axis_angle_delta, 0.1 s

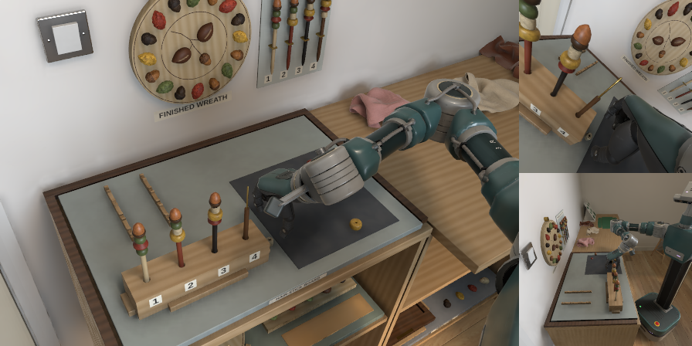R 489 -163 90, 4 -3 -100, 92 -38 5, 37, tips 15 10 125, 15 81 125, 6 44 75, -10 40 66, -21 39 59. Base. Camera 224 427 785, 33 -66 -67, -87 -49 5

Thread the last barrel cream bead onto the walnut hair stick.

position: 0.0 0.0 -0.6; rotation: 0.20 0.24 -0.95 1.9; gripper: 2.2; thumb: 0.0 1.1 0.0; index: 0.0 -1.2 0.0; middle: 0.0 0.0 0.0; ring: 0.0 0.0 0.0; little: -0.1 0.0 -0.1
base: 0.0 0.0 0.0
